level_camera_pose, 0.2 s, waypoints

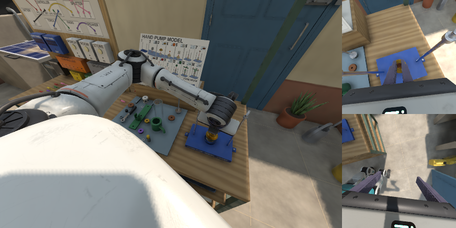R 459 188 -159, 0 100 0, 71 0 -70, 128. L 202 447 341, 27 87 42, 84 0 -54, 16. Base. Head 45 46. Camera 555, 0 71 70, 100 0 0
R615547210500600500571500430128 L551612335527587542584500446016 B500500500 E500500

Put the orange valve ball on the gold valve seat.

L550613335527587542584500446000
